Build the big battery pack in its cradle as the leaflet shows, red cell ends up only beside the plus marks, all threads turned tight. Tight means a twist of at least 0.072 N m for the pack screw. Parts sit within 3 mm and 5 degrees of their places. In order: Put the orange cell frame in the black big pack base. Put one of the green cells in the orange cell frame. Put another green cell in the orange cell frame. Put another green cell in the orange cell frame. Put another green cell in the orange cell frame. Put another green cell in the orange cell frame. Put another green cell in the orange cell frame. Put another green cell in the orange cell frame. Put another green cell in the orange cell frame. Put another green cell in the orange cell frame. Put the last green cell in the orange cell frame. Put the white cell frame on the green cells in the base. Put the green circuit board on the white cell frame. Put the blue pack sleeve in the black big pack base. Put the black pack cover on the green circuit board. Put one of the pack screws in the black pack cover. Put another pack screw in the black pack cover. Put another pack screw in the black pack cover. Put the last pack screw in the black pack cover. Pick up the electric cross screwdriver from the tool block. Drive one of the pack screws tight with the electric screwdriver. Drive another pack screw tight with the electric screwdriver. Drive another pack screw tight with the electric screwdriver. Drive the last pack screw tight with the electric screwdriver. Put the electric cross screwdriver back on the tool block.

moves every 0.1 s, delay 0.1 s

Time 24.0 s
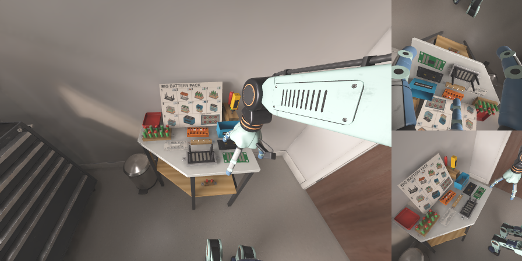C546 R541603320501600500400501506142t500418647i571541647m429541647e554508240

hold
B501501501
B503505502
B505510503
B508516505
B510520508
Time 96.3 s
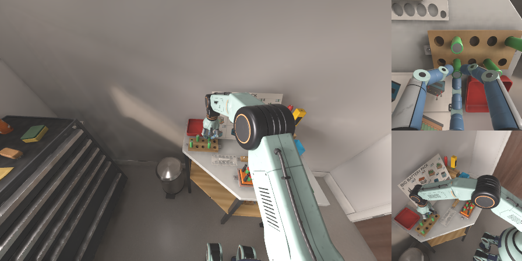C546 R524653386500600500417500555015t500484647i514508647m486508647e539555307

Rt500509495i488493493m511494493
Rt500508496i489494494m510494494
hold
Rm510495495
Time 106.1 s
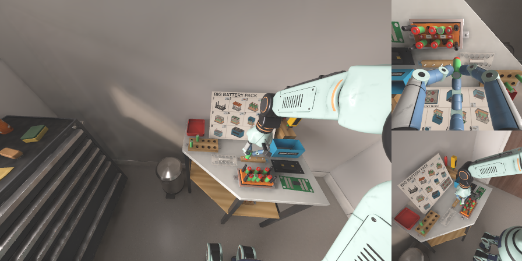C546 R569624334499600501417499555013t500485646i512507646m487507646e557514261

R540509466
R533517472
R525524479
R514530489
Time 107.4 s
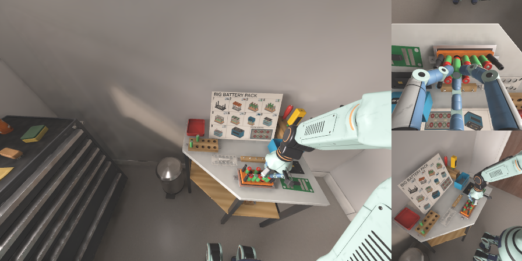C546 R585643320500600500417500555013t500485646i512507646m487507646e563516265

R498505500
R499505501
R500505500
R500504500
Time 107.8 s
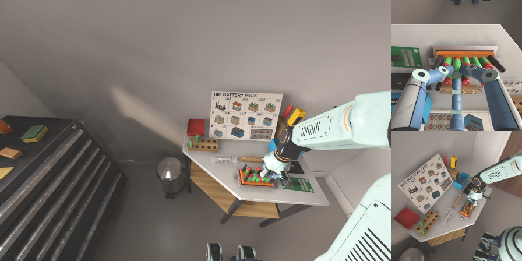C546 R584645320502600499417502555013t500485646i512507646m487507646e563517267

R500503500t500505498i494497497m506497497
R500500500t500501500i499499500m501499500
R500498500t500498500i501501500m498501500
Rt500496500i503502500m497502500
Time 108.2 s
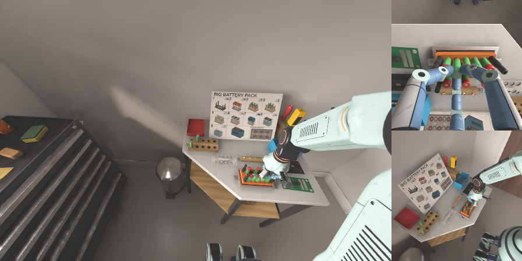C546 R584646320502600499417502555015t500484646i513507647m486507646e563517267

hold
Ri503502500
Rm499501500
R499497501t500498500i503502500m498501500
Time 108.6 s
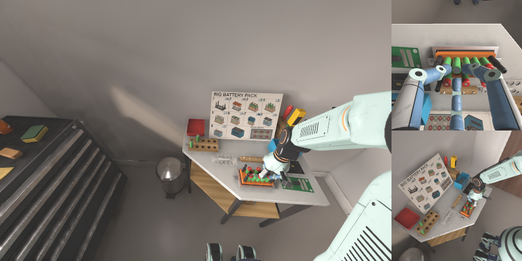C546 R584646320502600499417502555022t500481646i517509647m483509646e563517267

R494491505
R486487512
R474489521
R465492530m499501500
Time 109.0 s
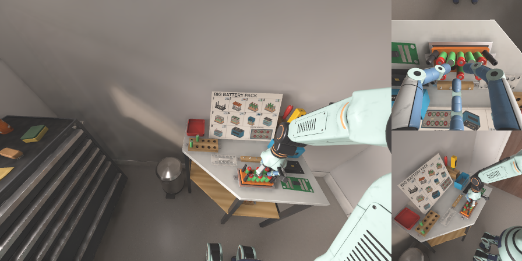C546 R578641326502600499417502555026t500479646i519511647m482510646e560517267

R461494533
R460495533
R461495532
R461496532
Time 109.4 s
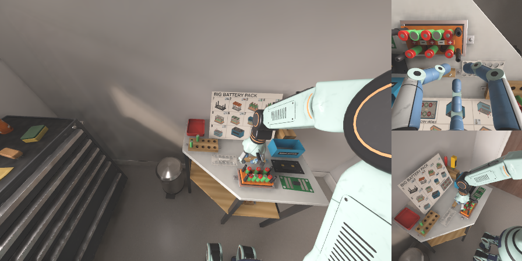C546 R561639340502600499417503555027t500479646i519511647m481511646e556520274

R461497533501500502500
R460497534
R461497533
R461497533
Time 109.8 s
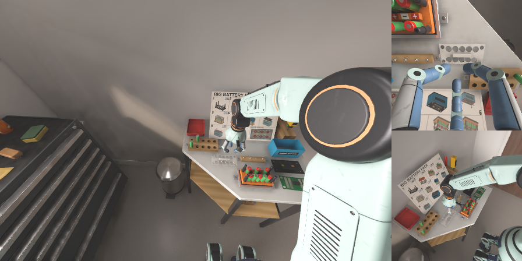C546 R543637355501600499417501555027t500479646i519511647m481511646e550526283

R461498532
R460499533
R460499533
R461500533
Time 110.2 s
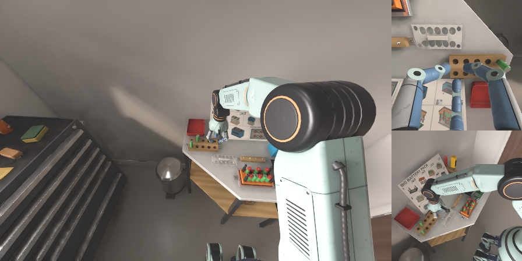C546 R526636370501600499417502555027t500479646i519511647m481511646e542536293

R461502533
R462506532
R466514528501500501500
R474522522
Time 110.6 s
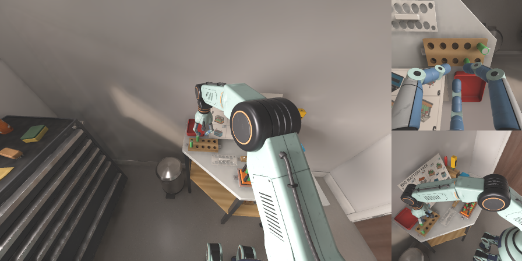C546 R510639383501600499417501555027t500479646i519511647m481511646e533552304

R486529513
R495529504
R499522501
R500514500
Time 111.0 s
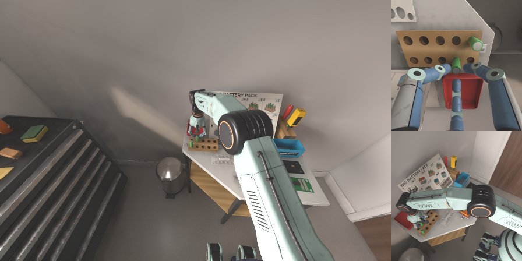C546 R506651387501600500417501555027t500479646i519511647m481511646e530561308

R501507500
hold
hold
Rt500504500i496498500m503498500
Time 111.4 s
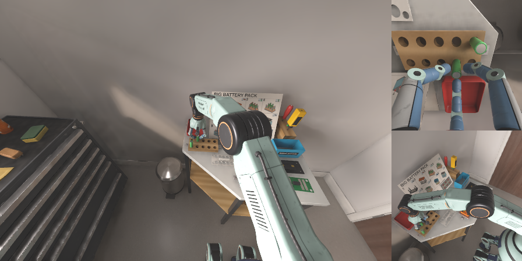C546 R506653387500600500417500555027t500479646i519511647m481511646e530561308

hold
Rt500504500i496498500m503498500
Rt500504500i496497500m504498500
Rt500504500i496497500
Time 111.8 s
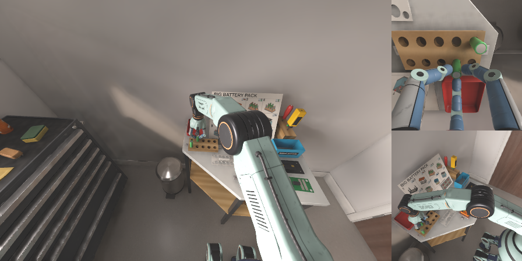C546 R506653387500600500417500555018t500484646i514508647m484509646e530561308

Rt500504500i496497500m504498500
Rt500501499i498499498m502499499
Rt500504498i494497496m506497497
Rt500507496i490494494m510494494
Rt500508496i489494494m510494494
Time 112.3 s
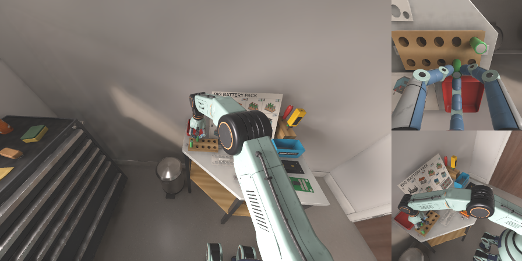C546 R506653387500600500417500555014t500485646i513507646m486508646e530561308

hold
hold
R500488500
R501475499
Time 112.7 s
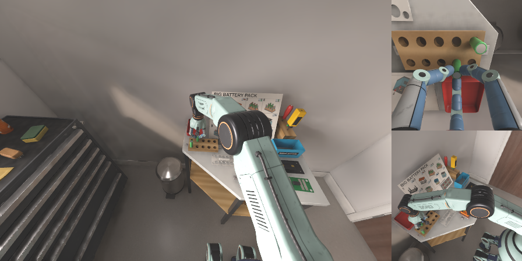C546 R506652387501600500417500555013t500486646i513507646m486508646e530560308

R509469493
R519471486
R531477478
R541484471
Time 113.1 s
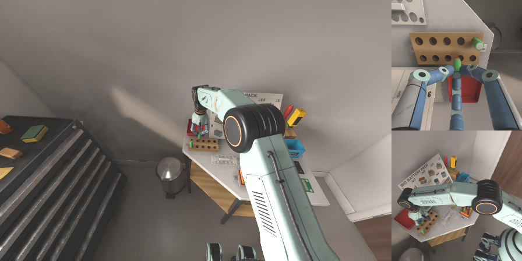C546 R512640383500600501417500555013t500486646i513507646m486508646e536547301

R545488468
R545490468499500500500
R545490469
R544491469
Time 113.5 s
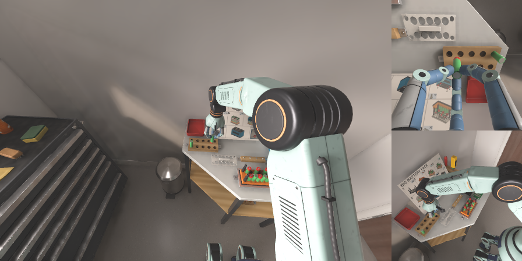C546 R531634369500600501417499555013t500486646i513507646m486508646e546532290

R544492468
R545492468
R545493469
R545494469
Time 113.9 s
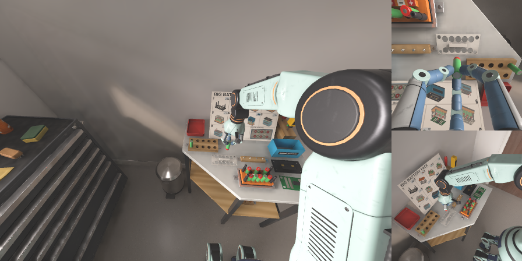C546 R551631354500600500417499555013t500486646i513507646m486508646e554522278

R544494469
R545495468
R545496469
R544498470
